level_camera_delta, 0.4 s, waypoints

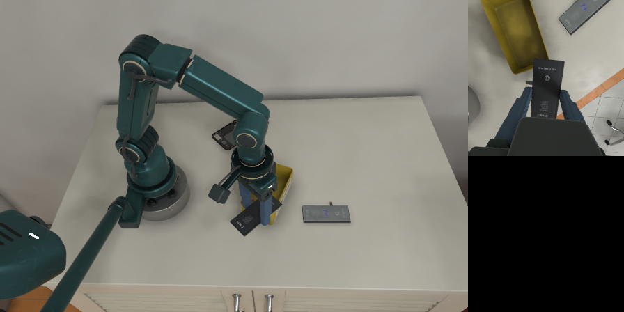R -7 620 367, 0 100 -1, 65 -1 -76, 44. Camera 732, -6 77 64, 100 8 0

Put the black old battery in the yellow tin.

R527531593501456501495
